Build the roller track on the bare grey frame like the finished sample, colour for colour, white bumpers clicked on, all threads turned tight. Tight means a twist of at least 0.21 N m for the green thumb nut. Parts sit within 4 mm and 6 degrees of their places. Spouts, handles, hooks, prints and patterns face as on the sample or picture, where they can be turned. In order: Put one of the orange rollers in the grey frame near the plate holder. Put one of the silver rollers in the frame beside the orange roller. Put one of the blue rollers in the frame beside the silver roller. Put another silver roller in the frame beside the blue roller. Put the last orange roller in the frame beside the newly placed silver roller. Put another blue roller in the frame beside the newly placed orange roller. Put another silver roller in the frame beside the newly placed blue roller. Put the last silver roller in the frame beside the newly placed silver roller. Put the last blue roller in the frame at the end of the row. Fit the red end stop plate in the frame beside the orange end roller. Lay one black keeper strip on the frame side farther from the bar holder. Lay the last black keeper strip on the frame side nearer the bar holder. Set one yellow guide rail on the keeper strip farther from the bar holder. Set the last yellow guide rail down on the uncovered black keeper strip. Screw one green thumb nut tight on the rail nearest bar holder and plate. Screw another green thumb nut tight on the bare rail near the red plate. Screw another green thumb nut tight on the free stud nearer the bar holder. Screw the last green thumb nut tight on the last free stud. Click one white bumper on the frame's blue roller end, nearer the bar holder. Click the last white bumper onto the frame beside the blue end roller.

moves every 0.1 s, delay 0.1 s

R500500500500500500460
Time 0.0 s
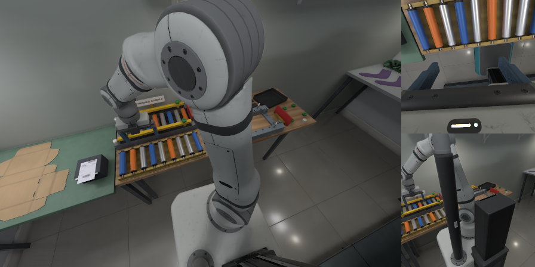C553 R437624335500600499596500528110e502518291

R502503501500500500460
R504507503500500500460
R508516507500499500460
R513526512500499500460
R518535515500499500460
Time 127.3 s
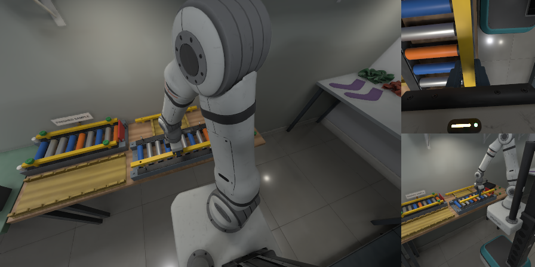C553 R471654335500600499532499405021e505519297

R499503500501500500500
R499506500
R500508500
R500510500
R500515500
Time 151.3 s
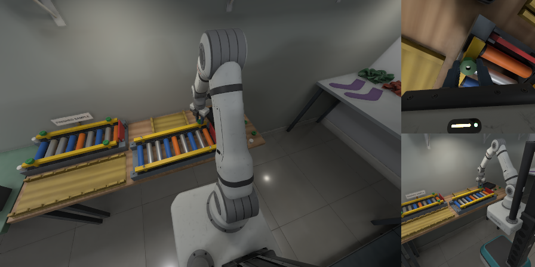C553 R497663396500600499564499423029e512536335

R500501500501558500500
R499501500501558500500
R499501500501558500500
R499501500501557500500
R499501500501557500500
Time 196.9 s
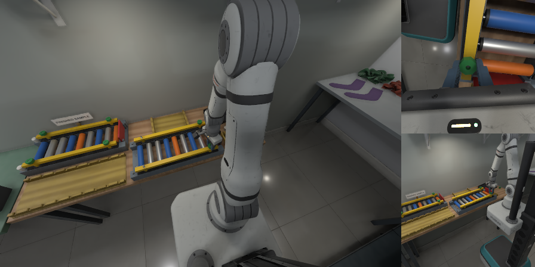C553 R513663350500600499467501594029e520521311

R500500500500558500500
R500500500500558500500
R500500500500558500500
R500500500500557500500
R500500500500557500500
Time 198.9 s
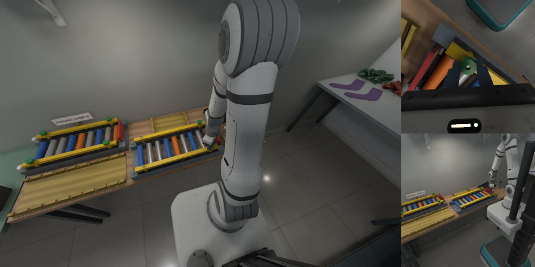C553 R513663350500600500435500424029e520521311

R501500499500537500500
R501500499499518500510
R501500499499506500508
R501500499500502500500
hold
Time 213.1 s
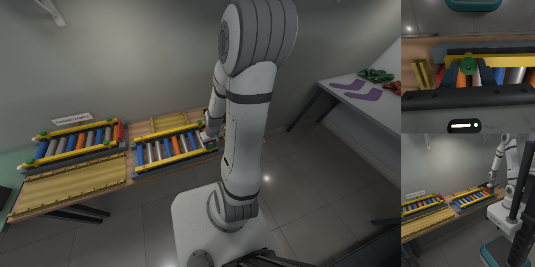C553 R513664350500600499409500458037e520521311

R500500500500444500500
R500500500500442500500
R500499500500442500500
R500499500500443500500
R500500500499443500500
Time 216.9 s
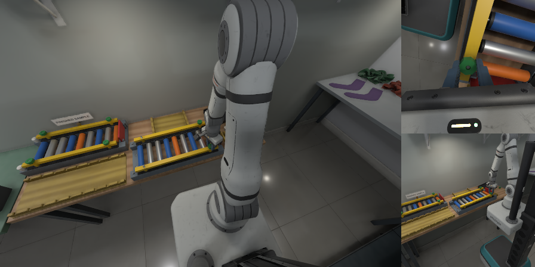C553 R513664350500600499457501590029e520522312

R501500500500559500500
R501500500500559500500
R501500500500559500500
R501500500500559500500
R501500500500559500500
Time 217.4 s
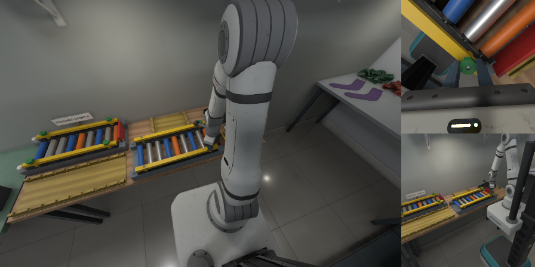C553 R513664350500600499557501582029e520522312

R501500500500558500500
R501500500500558500500
R501500500500559500500
R501500500500559499500
R501500500500559499500
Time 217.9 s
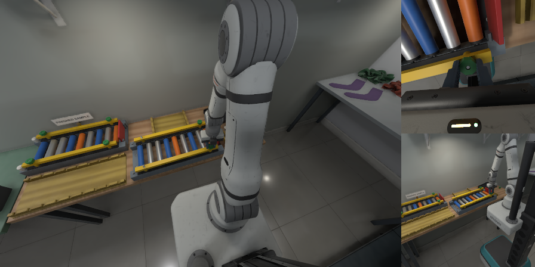C553 R513664350500600499600500492029e520522312

R501500500500559499500
R501500500500558499500
R501500500500558499500
R501500500500558499500
R501500500500558499500
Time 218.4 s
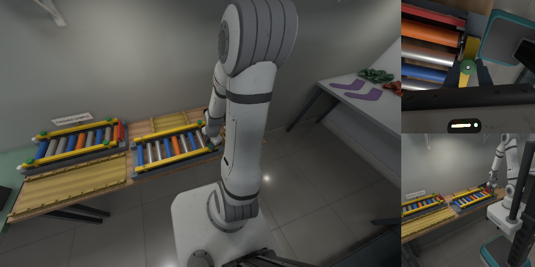C553 R513664350500600499543500410029e520522312

R501500500500558499500
R501500500500557500500
R501500500499557500500
R501500500499555500500
R501500500499541500500
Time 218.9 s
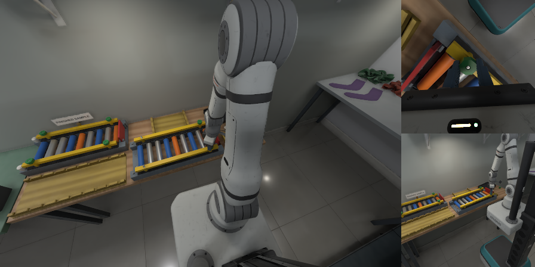C553 R513664350500600500445500417029e520522312

R501500500499525500500
R501500500500513500500
hold
hold
hold
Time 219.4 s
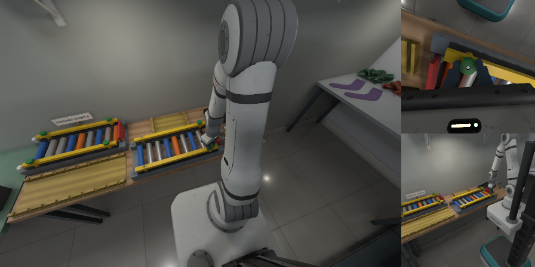C553 R513664350500600500427499431029e520522312

R501500500500502500511
hold
hold
hold
hold
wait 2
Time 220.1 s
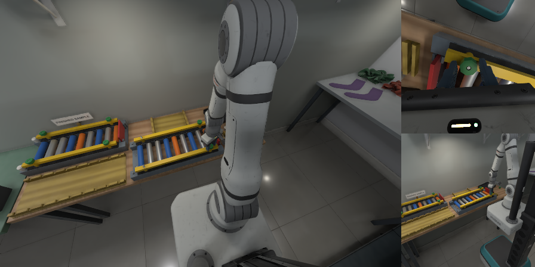C553 R513664350500600500426499432040e520522312

hold
R500496500
R500490500
R504482502500498500500
R513475507500495500500
R526478514500492500500
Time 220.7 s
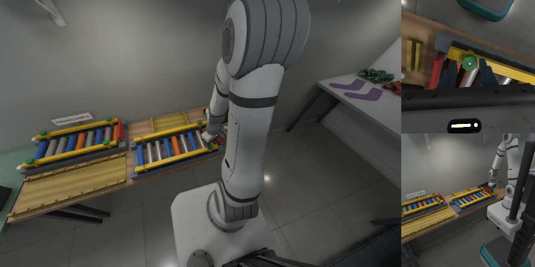C553 R515657351500600500429499430040e522519305

R540489520500488500500
R548498525499485499500
R550500527500484499500
R550500526500484500500
R550500525500484500500
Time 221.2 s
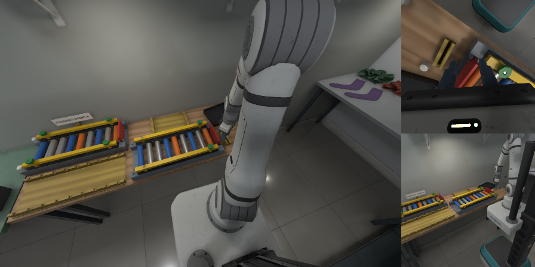C553 R539654364499600499449499414040e532521310

R550501526500483499500
R550501527500483499500
R550500526500484499500
R550500526501484499500
R550501526501484500500
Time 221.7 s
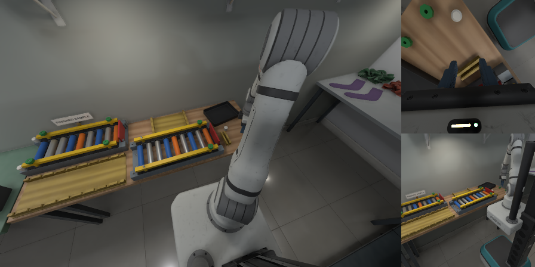C553 R564654378499600499477499403040e543527320

R549503526500484500500
R547511524500485499500
R542522522500487499500
R532533517500490500500
R519541510501494500500
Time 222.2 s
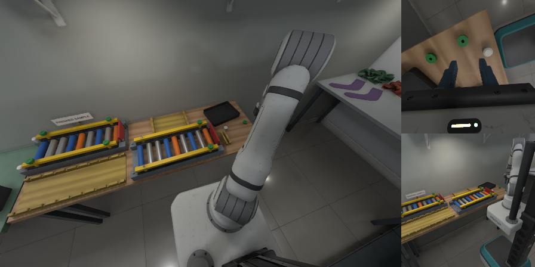C553 R587663390499600499501499400040e557539332

R508538504501497499500
R502526501
R500514501
R499506500
hold
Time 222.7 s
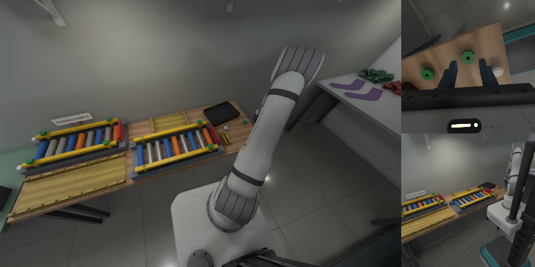C553 R589675391500600500504500400040e561546339

hold
hold
R500504500
R500510500
R500517500
R500521500
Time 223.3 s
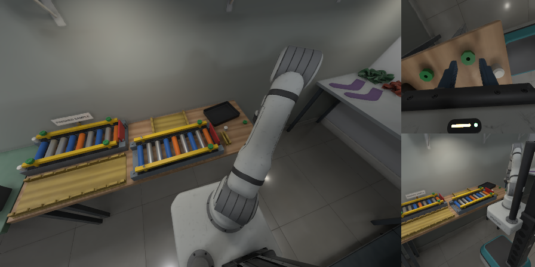C553 R589678391500600500504500400040e562548340

R500519500500501500500
R499514499500501500482
R500507499
R500503499
R500501500
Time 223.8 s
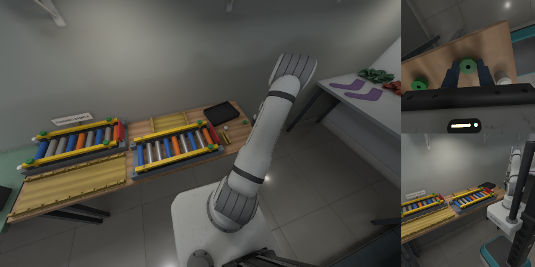C553 R589685391500600500503500400029e564552343

hold
hold
R500501500500500500490
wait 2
R500495500
R500486500
R500471500
R499459500
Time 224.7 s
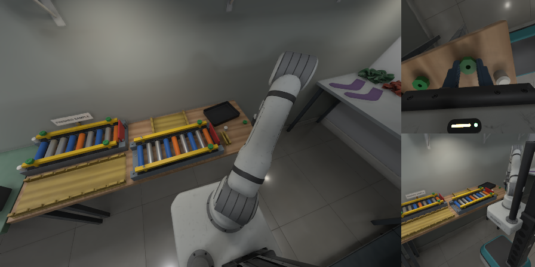C553 R589681391500600500503500400029e562548340

R495450499500498500500
R488448498499495501500
R474455497499491501500
R460467495500487500500
R450482494500483500500
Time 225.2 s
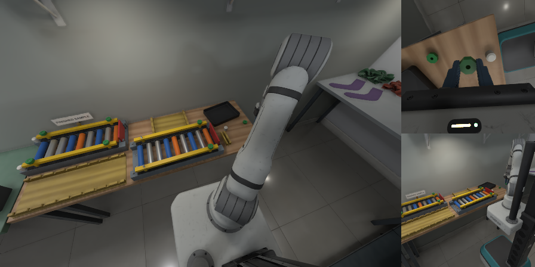C553 R584659390499600499510499401029e554537331

R446493493500481500500
R444499493500481500500
R444500493500481501500
R444500492500480501500
R444500492500480501500
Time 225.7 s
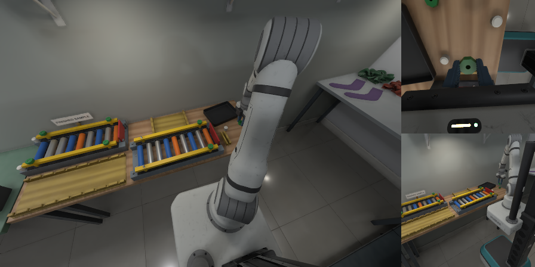C553 R553654386500600500545500411029e537528324

R443500492500481500500
R444499493500481500500
R444500493499480501500
R444500493499480501500
R444500493500481501500
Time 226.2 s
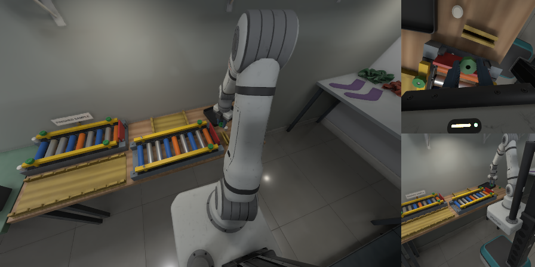C553 R523655382500600499574499433029e524526321

R444499493500481501500
R444500493500481501500
R444500493500481500500
R444500493500481500500
R444500493500480501500
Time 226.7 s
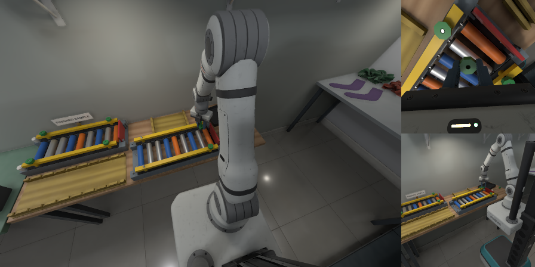C553 R494654378501600499593499462029e511526320

R444500493500480501500
R444500493500481501500
R444500493500481501500
R444500493500481501500
R444500493500480500500
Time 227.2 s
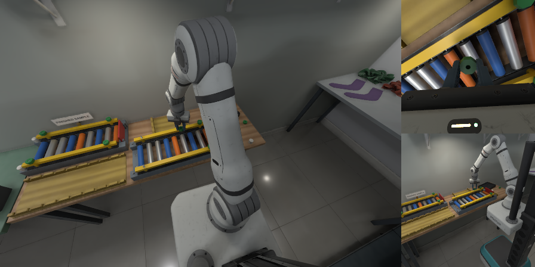C553 R465654374500600500600500497029e497530319

R443499493500480500500
R444500493500481500500
R444500493500481501500
R444500493499481501500
R445500492499481501500
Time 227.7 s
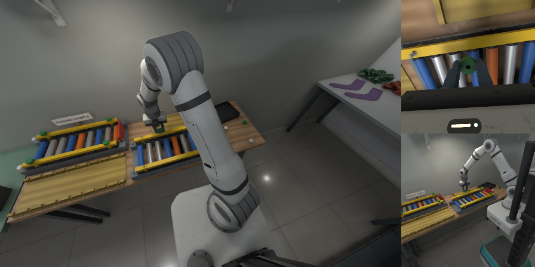C553 R435654370501600499595500533029e482537319

R448502493500482500500
R454504494500484500500
R468506496500489501500
R482507498500490501500
R493504499500474501500
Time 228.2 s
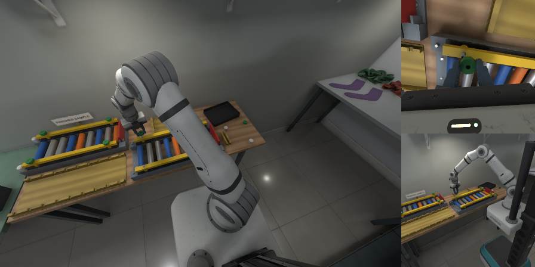C553 R413656367501600499582500557029e471545320

R498501499500455500500
R500500500500445500500
R501500500500445500500
R501500500500455500500
R500499500500468500500
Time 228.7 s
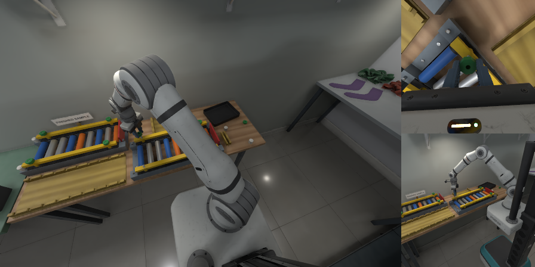C553 R412657366501600499514501599029e470545320

R500499500500483500500
hold
hold
hold
R501502500500500501500
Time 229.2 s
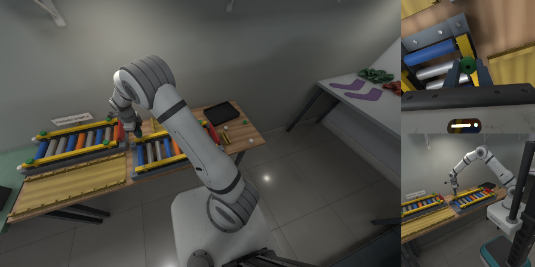C553 R412657367501600499493501600029e470545320

R501505500
R501506500
R500507500
R500507500
R500507500
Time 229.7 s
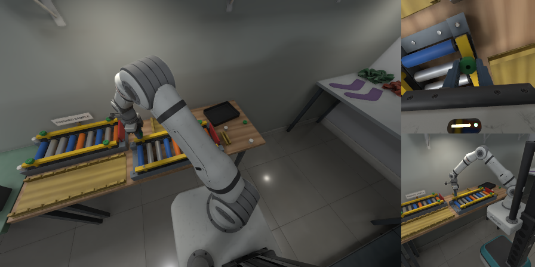C553 R412660367500600499492501600029e469546321

R500506499
R500505499
hold
hold
R501501499500522500500
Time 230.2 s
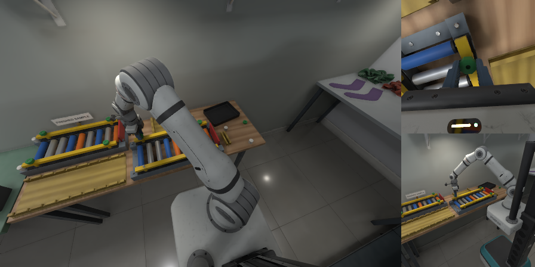C553 R412662367500600499492501600029e469547321

R501501499500545500500
R501501499500555500500
R501501500500556500500
R501501500500556500500
R501501500500557500500
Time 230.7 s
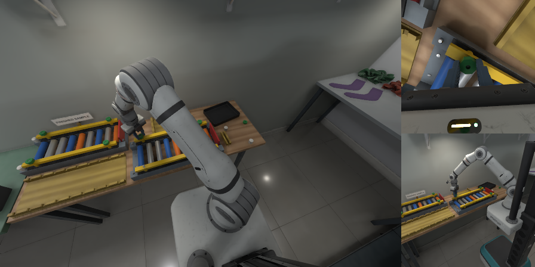C553 R412662367500600500574500567029e469547321

R501501500500557500500
R501501500500556500500
R501501500500556500500
R501501500500556500500
R501501500500556500500
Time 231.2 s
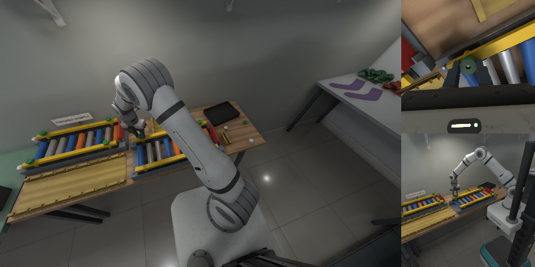C553 R412662367500600500599500483029e469547321

R501501500500557500500
R501501500500557501500
R501501500500556501500
R501501500500556501500
R501501500500557501500
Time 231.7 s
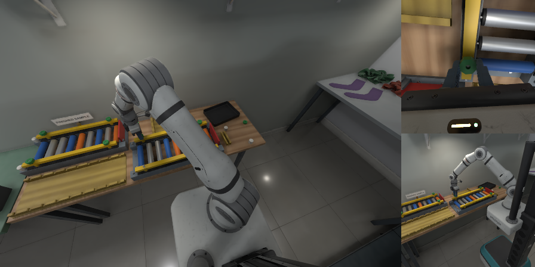C553 R412662367500600500529499404029e469547321

R501501500500557501500
R501501499500553501500
R501501499500537500500
R501501499500519500510
R501501499500507500508
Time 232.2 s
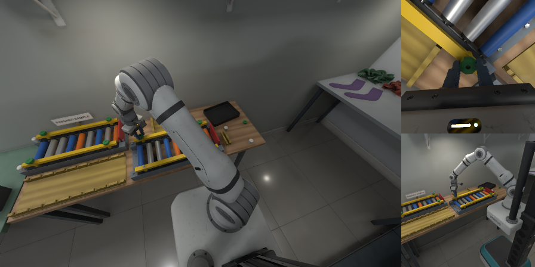C553 R412662367500600500456500410029e468547321

hold
hold
R500499500500496501500
R500499500500477501500
R500499500500456500500
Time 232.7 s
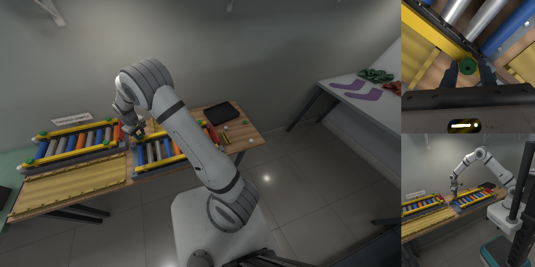C553 R412662366500600499467499406037e469547321

R500500500500444500500
R500500500500442500500
R500500500500443500500
R500500500501443500500
R500500500501442500500
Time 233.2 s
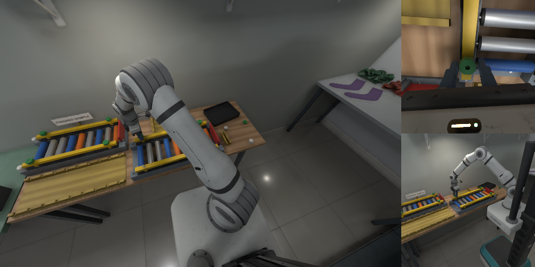C553 R412663366500600499563500422037e469547321

R500499500500442500500
R500500500500442500500
R500500500500442500500
R500500500500443500500
R500499500500443500500
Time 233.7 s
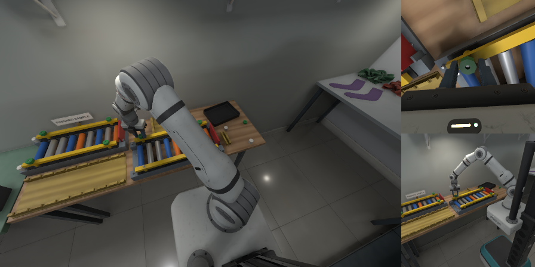C553 R412663366500600499599500516037e469547321

R500500500500442500500
R500500500501442500500
R500500500501442500500
R500499500500443500500
R500500500500443499500
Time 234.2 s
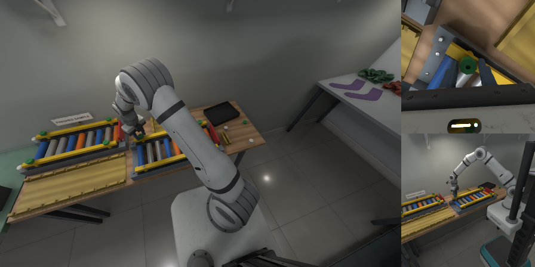C553 R412662367500600499535501593037e469547321

R501500500500442500500
R500500499500442500500
R500499500501443500500
R500500500501442500500
R500500500500442500500
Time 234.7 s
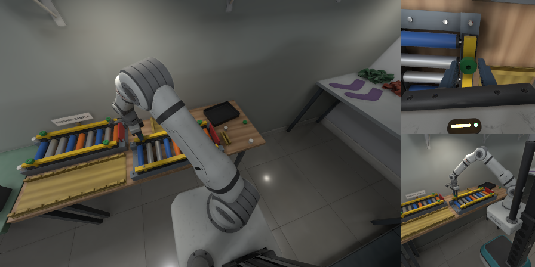C553 R412663366500600500437500577037e469547321

R500500500500443500500
R500500500500443500500
R500500500500442500500
R500499500500445500485
R500499500500462500500
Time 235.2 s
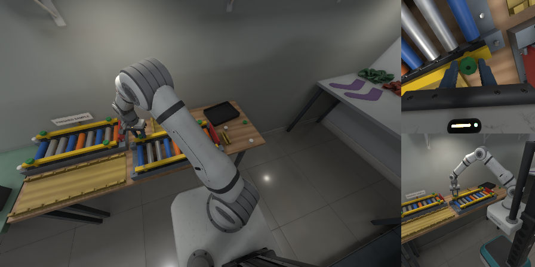C553 R412663367500600499401500485037e468547321

R500499499500481500500
hold
R501500500
hold
hold
R501500500500500500490
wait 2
R501500500500523500500
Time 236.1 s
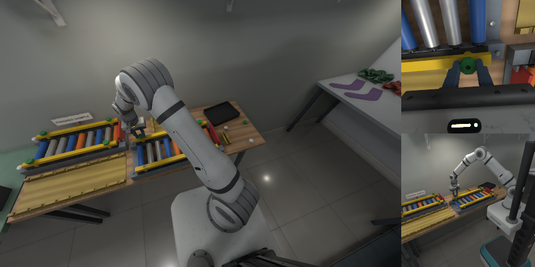C553 R412662367500600499405500469029e469547321

R501500500500547500500
R501500500500557500500
R501500500500558500500
R501500500500558500500
R501500500500558500500
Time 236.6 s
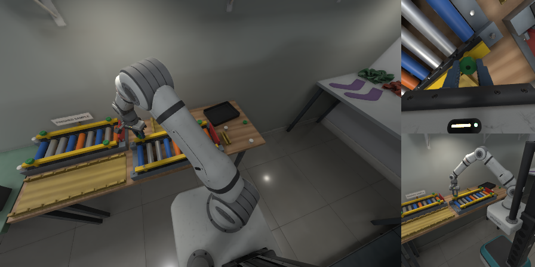C553 R412663367500600499413500550029e469547321

R501500500500558500500
R501500500500559500500
R501500500500559500500
R501500500500558500500
R501500499500558500500
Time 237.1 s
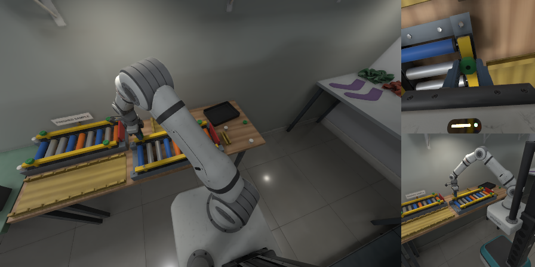C553 R412663367500600500500500600029e469547321

R501500499500559500500
R501500499500559500500
R501500499500558500500
R501500499500558500500
R501500499500558500500
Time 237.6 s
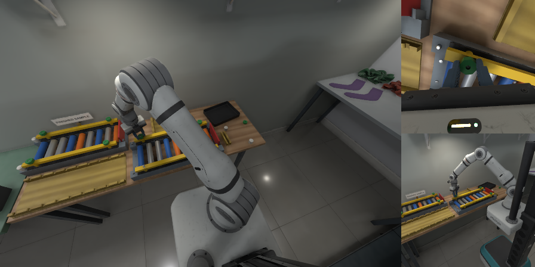C553 R412663367500600500586500550029e468547321

R501500499500558500500
R501500499500558500500
R501500499500559501500
R501500499500559501500
R501500499500558501500
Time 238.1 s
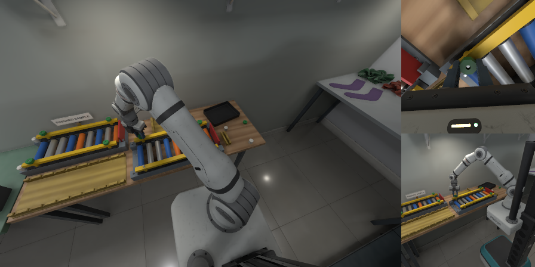C553 R412663366500600500587499450029e469547321

R501500499500558500500
R501500499500559500500
R501500499500559501500
R501500499500558501500
R501500499500555500500
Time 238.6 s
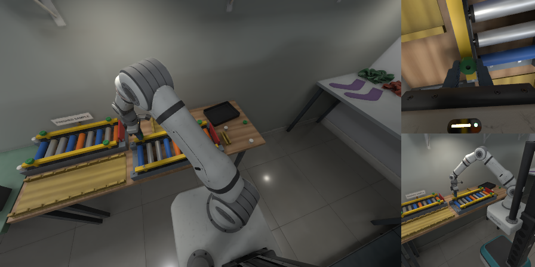C553 R412663366500600499500499400029e469547321

R501500499500538500500
R501500500500519500510
R501500500500507500508
hold
hold
